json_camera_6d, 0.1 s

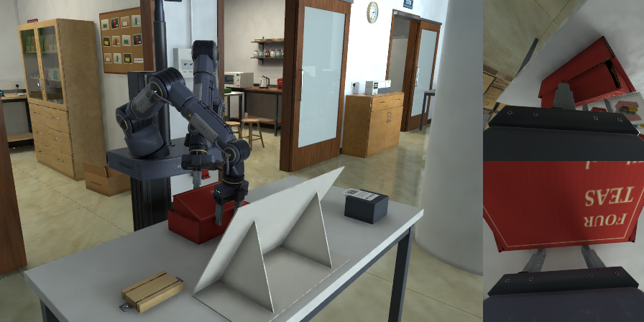R -43 179 1177, -12 93 36, 67 -19 72, 70. L -158 98 1300, -2 97 -26, 100 1 -4, 0. Base. Camera 538, 1 -97 -26
{"right": {"position": [-0.043, 0.179, 1.177], "rotation": [-0.730, -0.328, 0.599, 0.672, -0.188, 0.716], "gripper": 0.070}, "left": {"position": [-0.158, 0.098, 1.300], "rotation": [0.033, 0.257, 0.966, 0.999, 0.013, -0.037], "gripper": 0.000}, "base": [0.000, 0.000, 0.000]}

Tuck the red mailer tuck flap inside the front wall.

{"right": {"position": [-0.044, 0.179, 1.177], "rotation": [-0.732, -0.328, 0.598, 0.671, -0.189, 0.718], "gripper": 0.070}, "left": {"position": [-0.160, 0.064, 1.292], "rotation": [0.032, 0.257, 0.966, 0.999, 0.011, -0.036], "gripper": 0.000}, "base": [0.000, 0.000, 0.000]}
